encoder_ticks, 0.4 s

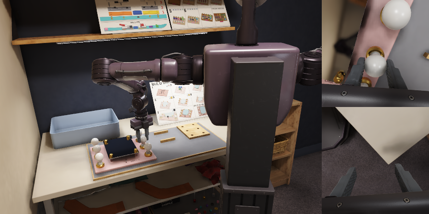R joints 101 46 -116 104 -71 3 65, 462 -218 922, 0 0 -100, 99 -14 0, 69. L joints 74 98 -103 115 -63 -9 -33, 292 451 855, 0 0 -100, 68 -73 0, 38. Torso joints 766. Base. Camera -868 169 1459, 93 14 -34, 14 -99 -4
3197,2572,727,3235,1246,2083,2789,69,2894,3168,880,3354,1330,1944,1672,38,766,0,0,2048

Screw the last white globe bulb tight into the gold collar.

3197,2572,728,3234,1245,2083,2790,69,2834,3169,929,3356,1347,1944,1047,36,765,0,0,2048
